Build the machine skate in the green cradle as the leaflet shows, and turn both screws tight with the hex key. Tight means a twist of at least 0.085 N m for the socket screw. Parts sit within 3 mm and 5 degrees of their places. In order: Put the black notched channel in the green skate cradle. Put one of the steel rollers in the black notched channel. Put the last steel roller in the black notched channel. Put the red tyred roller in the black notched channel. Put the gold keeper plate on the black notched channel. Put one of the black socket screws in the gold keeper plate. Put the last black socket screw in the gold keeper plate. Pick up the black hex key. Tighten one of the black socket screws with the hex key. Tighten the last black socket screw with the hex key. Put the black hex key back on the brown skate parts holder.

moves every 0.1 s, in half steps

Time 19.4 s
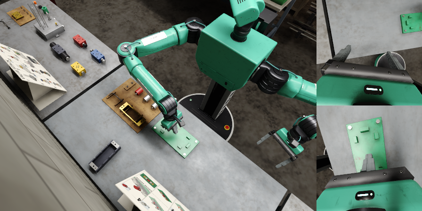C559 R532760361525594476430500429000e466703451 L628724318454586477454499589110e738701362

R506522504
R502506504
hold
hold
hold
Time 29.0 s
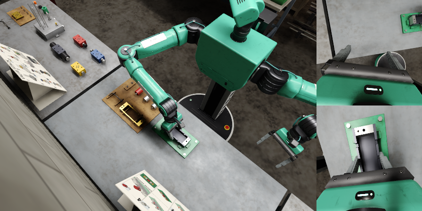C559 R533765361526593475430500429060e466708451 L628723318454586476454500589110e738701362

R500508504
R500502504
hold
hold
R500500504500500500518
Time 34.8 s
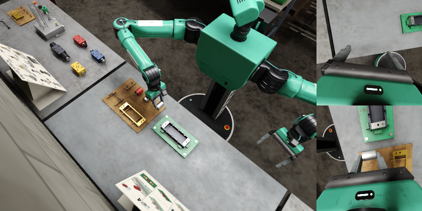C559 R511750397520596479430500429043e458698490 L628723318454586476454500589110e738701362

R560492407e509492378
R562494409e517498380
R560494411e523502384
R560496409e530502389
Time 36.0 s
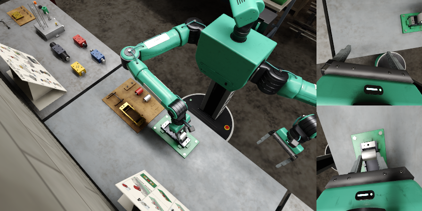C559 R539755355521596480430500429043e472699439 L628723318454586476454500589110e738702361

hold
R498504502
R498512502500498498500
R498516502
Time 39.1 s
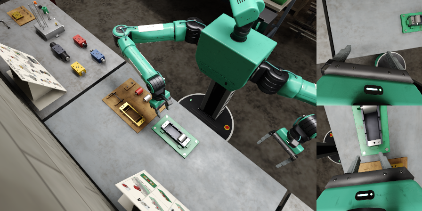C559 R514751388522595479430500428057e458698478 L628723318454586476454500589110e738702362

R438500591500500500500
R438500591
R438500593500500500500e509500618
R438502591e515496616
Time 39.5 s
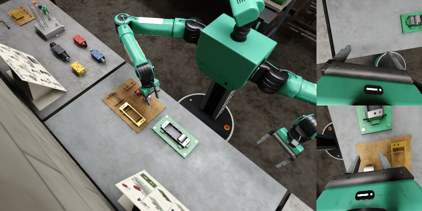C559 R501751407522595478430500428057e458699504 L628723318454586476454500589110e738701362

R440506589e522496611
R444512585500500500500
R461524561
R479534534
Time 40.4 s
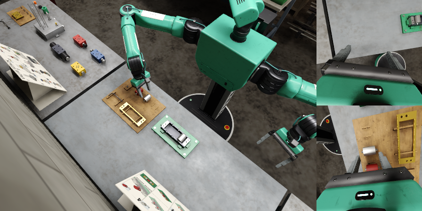C559 R490757423522595478430499428057e464700526 L628723318454586476454500589110e738702361

hold
R502506498
R506520494
R510530492
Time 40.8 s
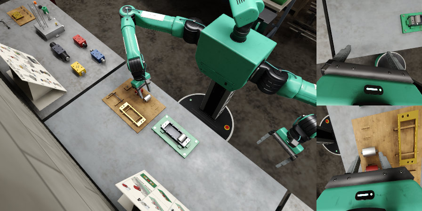C559 R491760422522595478430500428057e464701525 L628723318454586476454500589110e738702361

R508530492
R506522494
hold
hold
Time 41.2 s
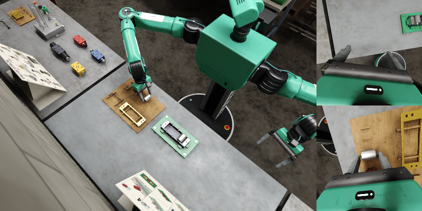C559 R492764421522595478430500428057e463703523 L628723318454586476454500589110e738702361

hold
R502498502500502500460
R502500502500500500460
R500500502500500500460
R500500502500500500490
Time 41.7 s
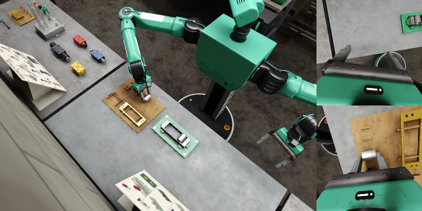C559 R492764421522595478430500429043e463703523 L628723318454586476454500589110e738702361

R500500502500500500490
R500500502500500500490
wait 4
R502478502
R502456500
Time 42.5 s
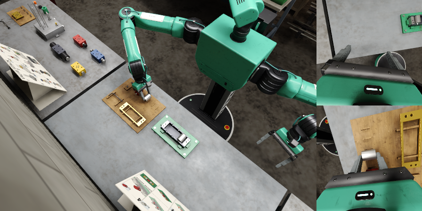C559 R492761421522595478430500429043e463703523 L628723318454586476454500589110e738702361

R508440488
R519438474
R535448447e479478436
R548464425
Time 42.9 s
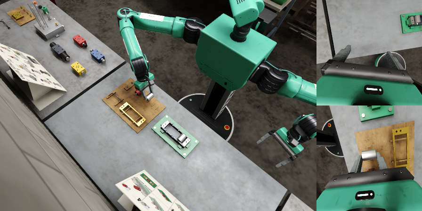C559 R497750413522595478430500429043e461699516 L628723318454586476454500589110e738702361

R556480413
R558492411
R558496411
R558496411e499496384
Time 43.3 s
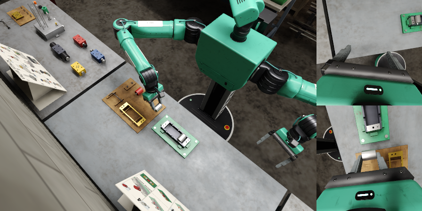C559 R509749394522595479430500429043e458698492 L628723318454586476454500589110e738702362

R558496411e505494386
R556496413e512496388
R554502417e518504396
R548508425e520504408
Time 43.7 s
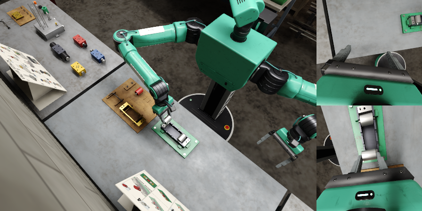C559 R521750375522595479430500429043e460697468 L628723318454586476454500589110e738702362

R531520451
R515526476
R504518496
R500504504
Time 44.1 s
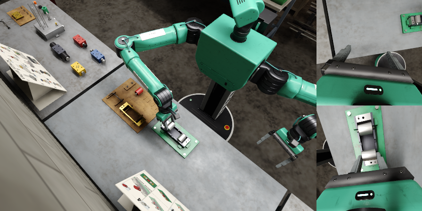C559 R524755370522595478430500429043e463700460 L628723318454586476454500589110e738702361

hold
hold
R500504502
R500512502
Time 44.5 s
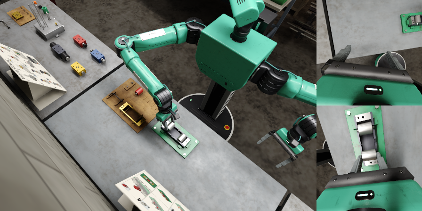C559 R524756370522595478430500429043e463700460 L628723318454586476454500589110e738702362

R500518502
R500516502
R500516502
R500514502
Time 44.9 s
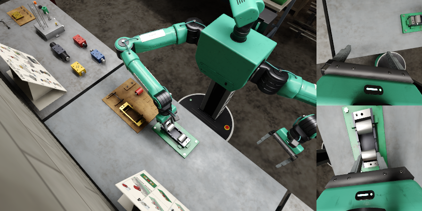C559 R524760369522595478430500429043e463702459 L628723318454586476454500589110e738702362

hold
R500502504500498500514
hold
hold
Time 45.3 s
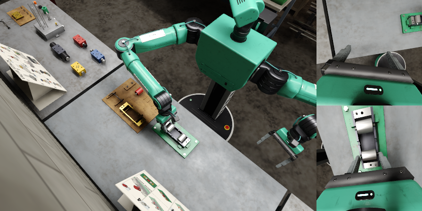C559 R524761370522595478431500428057e463703459 L628723318454586476454500589110e738702362

hold
R500500502
hold
hold
hold
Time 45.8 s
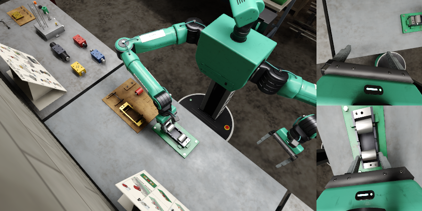C559 R524761369522595479431500428057e463703459 L628723318454586476454500589110e738702362

R494478508
R486456518
R471448541
R455456565
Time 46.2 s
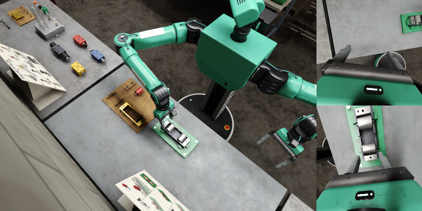C559 R519753375522595478431500428057e461700464 L628723318454586477454500589110e738702362

R444472583
R440486587e486490602
R440496587
R440498587
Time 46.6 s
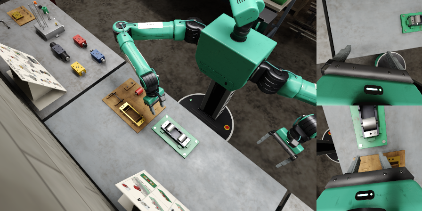C559 R507750393522595478431500428057e458698486 L628723318454586476454500589110e738701362

R442500589
R442500589
R440502587500502500500
R440500589e522494607
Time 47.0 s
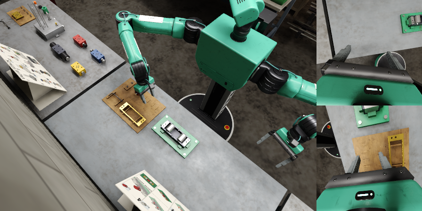C559 R494751411522595478430499429057e459699510 L628723318454586476454500589110e738702362

R440500589
R442500587
R444506587
R446514583
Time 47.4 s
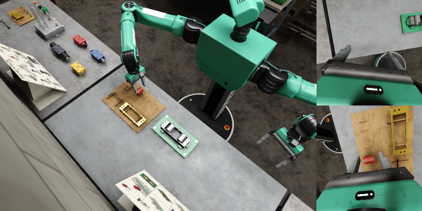C559 R481752429522595478430499429057e466699531 L628723318454586476454500589110e738702361

R463526557
R481532530
R496522512
R500508504
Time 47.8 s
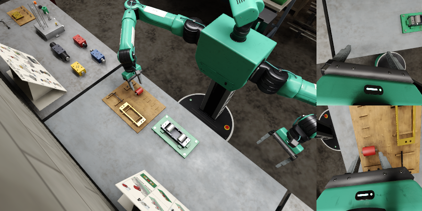C559 R477757435522595478430500429057e470700539 L628723318454586476454500589110e738702361

hold
L502498502
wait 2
R502498500
R502498498
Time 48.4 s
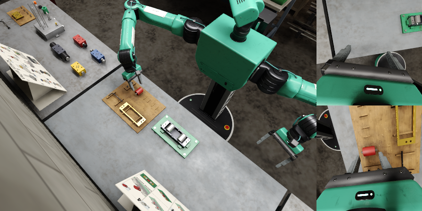C559 R477757435522595478430500429057e470700539 L628723318454586476454500589110e738702361

hold
hold
hold
R504514500
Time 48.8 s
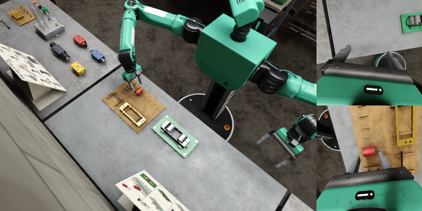C559 R477757434522595478430499429057e470700539 L628723318454586476454500589110e738702361

R508530496
R510534494
R508526496
R504516498
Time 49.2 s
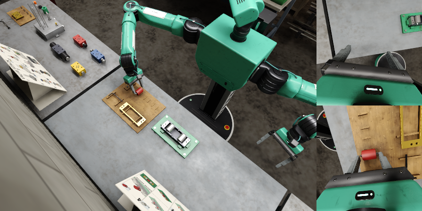C559 R479764433522595478430500429057e469702537 L628723318454586476454500589110e738702361

hold
hold
R502498500500500500460
R502498500500500500460
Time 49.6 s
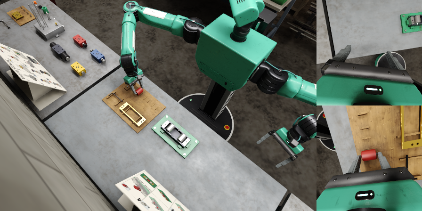C559 R479764433522595478430500429044e469702537 L628723318454586476454500589110e738702361

R502498502500500500460
R500498502500500500490e500494502
R500500502500500500490e498490498
R500500502500500500490e498494496
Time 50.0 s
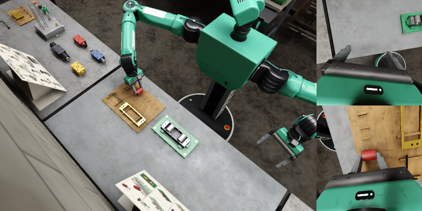C559 R479764433522595478430500429043e469701537 L628723318454586476454500589110e738701362

Re500504500
hold
hold
hold
hold
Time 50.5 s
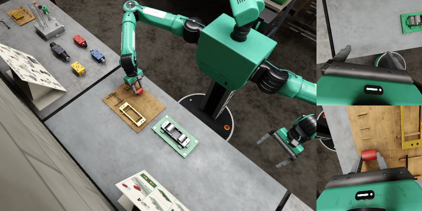C559 R479764433522595478430500429043e469701537 L628723318454586476454500589110e738701361

R502476502
R504454500
R512438486
R523438470
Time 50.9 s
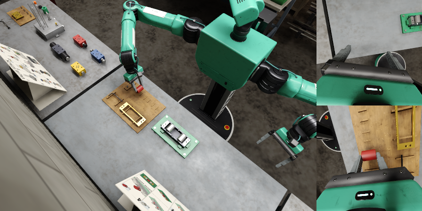C559 R481755431522595478430500429043e468700536 L628723318454586476454500589110e738701361

R541452445
R556468423e462488417
R566484411
R566492409
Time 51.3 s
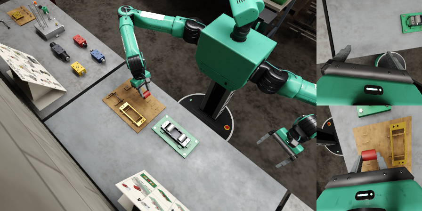C559 R492749415522595479430500429043e462698520 L628723318454586476454500589110e738702361

R568498411
R568498413
R566496411
R566496411e495494382
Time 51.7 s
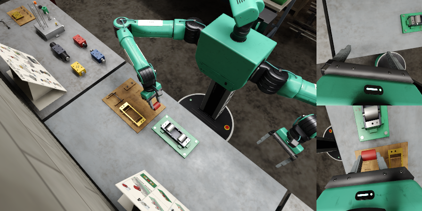C559 R506749396522595479430500429043e458698495 L628723318454586476454500589110e738702361

R566496411e503490384
R566496411
R566498413
R566498413
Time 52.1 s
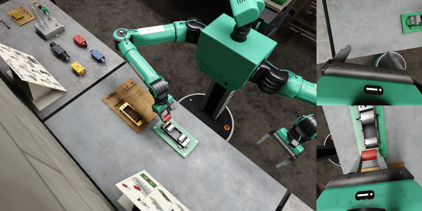C559 R521749376522595479430500429043e460697470 L628723318454586476454500589110e738701362

R564502417
R558506425
R537520449
R519528474
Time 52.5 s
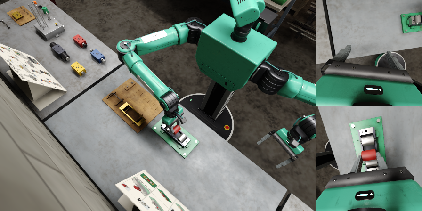C559 R531753362522595479430500429043e466699451 L628723318454586476454500589110e738701362

R504520494
R500506502
hold
hold
